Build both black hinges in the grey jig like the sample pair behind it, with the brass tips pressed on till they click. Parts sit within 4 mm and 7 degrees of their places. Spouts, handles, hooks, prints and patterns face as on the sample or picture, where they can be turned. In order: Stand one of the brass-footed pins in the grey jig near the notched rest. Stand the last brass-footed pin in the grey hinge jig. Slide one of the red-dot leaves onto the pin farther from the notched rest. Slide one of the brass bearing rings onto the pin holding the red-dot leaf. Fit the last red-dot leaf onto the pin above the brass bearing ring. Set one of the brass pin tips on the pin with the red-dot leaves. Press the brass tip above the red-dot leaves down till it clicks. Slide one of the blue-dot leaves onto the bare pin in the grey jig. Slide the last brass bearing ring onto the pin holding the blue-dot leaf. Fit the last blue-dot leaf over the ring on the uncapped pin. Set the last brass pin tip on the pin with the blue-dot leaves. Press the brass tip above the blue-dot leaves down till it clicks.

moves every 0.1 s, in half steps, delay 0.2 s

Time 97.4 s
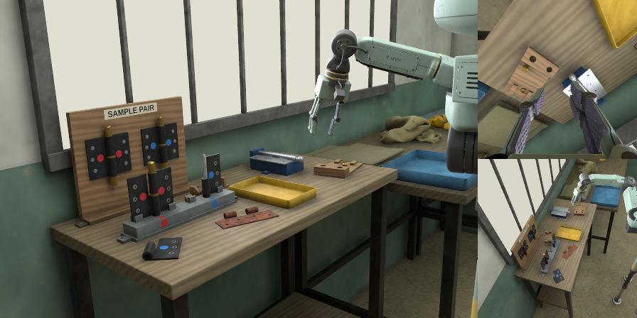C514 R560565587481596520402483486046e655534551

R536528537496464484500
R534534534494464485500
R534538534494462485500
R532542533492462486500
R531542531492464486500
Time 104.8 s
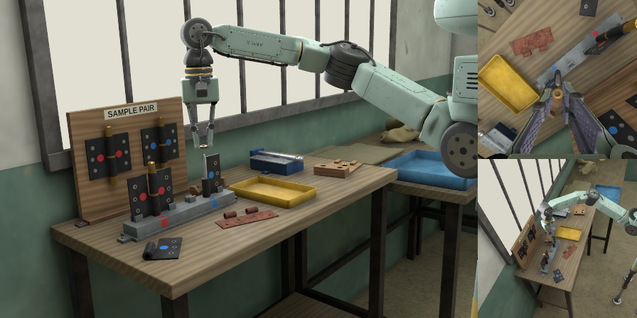C514 R479557523500600500401500486017e565518536

R501522486
R501524493
R501536497
R501546497
R501550497
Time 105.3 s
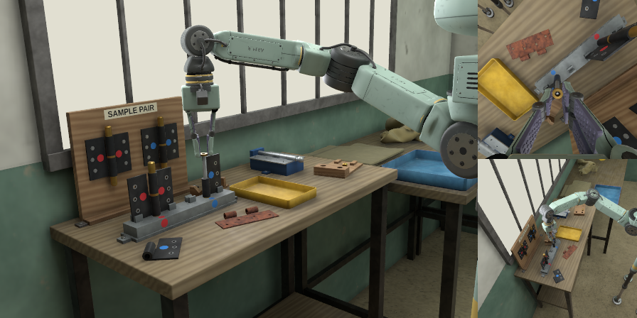C514 R479564520500600499401500486017e566521538

R501550497
R501540497
R502528499
R500514500
hold
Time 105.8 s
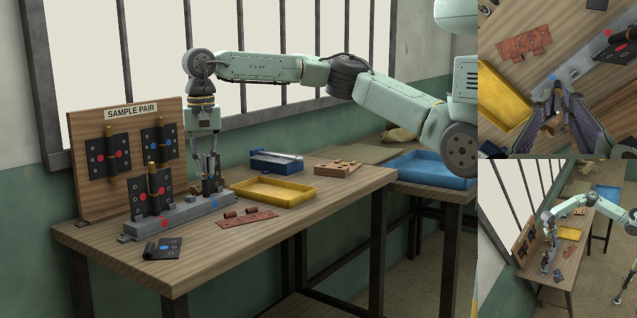C514 R479575520500600499401500486017e566525541

hold
hold
R500500500500500500510
R500500500500500500509
hold
hold
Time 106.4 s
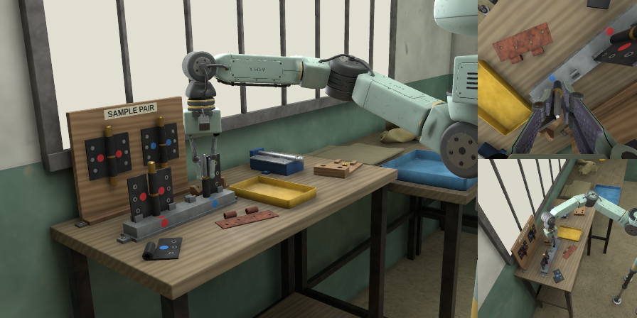C514 R479575520500600499401500486018e566526541

hold
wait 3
R500484500
R500466500
R500442500
R500430496
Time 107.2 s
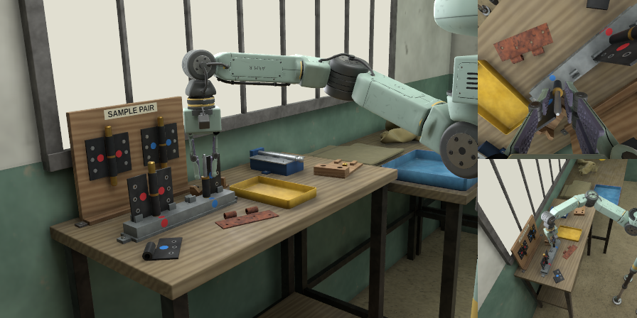C514 R479573520500600499401500486026e566525540

R497424479501502502500
R496436459503502501508
R493472433504502500500
R489512413504502500500
R484534404504504500500
